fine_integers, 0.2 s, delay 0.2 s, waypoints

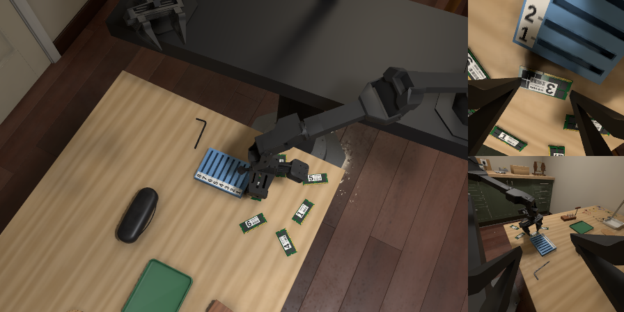R 285 -295 284, 58 72 -36, 81 -48 34, 66. L 443 15 17, 9 3 -99, -98 -16 -10, 66. Camera 852 153 1162, -37 -19 -91, -40 92 -3
28464,-29543,28365,-19207,-14047,-15688,6600,44287,1484,1668,-23267,19792,-789,6600

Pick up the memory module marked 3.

28428,-29523,28298,-19236,-14079,-15637,6600,44666,1587,1605,-23307,19850,-740,6600
